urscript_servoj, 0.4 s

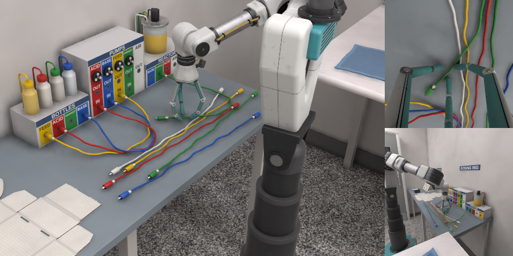R joints 55 65 -86 118 63 -73 -79, 444 -317 795, 0 0 -100, -71 70 0, 32, tips 0 -22 199, 19 11 199, -20 12 199. Torso joints 428. Base. Camera -275 1092 1795, 37 -75 -55, -89 -46 3
servoj([0.9591, 1.1423, -1.5000, 2.0621, 1.0949, -1.2685, -1.3795])
rq_move(208)
set_thumb([0.000, -0.022, 0.199])
set_index([0.019, 0.011, 0.199])
set_middle([-0.020, 0.012, 0.199])
set_torso([0.428])
set_base([0.000, 0.000, 0.0000])

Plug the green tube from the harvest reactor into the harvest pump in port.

servoj([0.9723, 1.0569, -1.4822, 1.9928, 1.1086, -1.2985, -1.2905])
set_base([0.000, 0.000, -0.0001])
